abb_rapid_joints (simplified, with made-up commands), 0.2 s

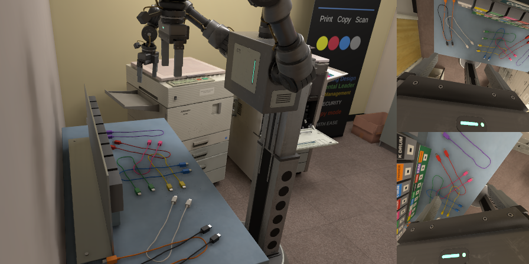R joints 132 38 -126 117 -70 21 -149, 480 -306 362, 6 -4 -100, -75 -67 -1, 110. L joints 145 15 -145 70 -84 60 122, 554 304 568, 0 0 -100, 0 -100 0, 110. Torso joints 876. Base. Camera 823 1158 789, -36 -83 -43, -93 37 6
T_ROB_R: MoveAbsJ [131.6,38.2,-125.7,117.3,-70.1,20.8,-148.7], v10, fine, tool0;
T_ROB_R: g_MoveTo 110.0;
T_ROB_L: MoveAbsJ [145.1,14.7,-144.5,70.1,-83.8,59.8,121.6], v10, fine, tool0;
T_ROB_L: g_MoveTo 110.0;
Set_torso [875.7];
Set_base [0.0,0.0,0.0];

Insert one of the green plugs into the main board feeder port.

T_ROB_R: MoveAbsJ [130.5,38.9,-126.8,117.7,-70.6,18.5,-147.8], v100, fine, tool0;
T_ROB_L: MoveAbsJ [145.2,14.8,-144.5,70.3,-83.8,59.7,121.6], v10, fine, tool0;
